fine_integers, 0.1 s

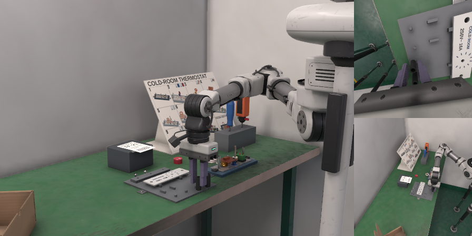R 524 172 836, -1 0 -100, 100 6 -1, 26. Base. Camera -295 1022 1284, 71 -67 -21, -68 -73 -1
52417,17211,83623,-21427,-22862,148,2582,0,0,0

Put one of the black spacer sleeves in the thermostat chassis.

52413,17215,83613,-21435,-22860,136,982,1,5,-1
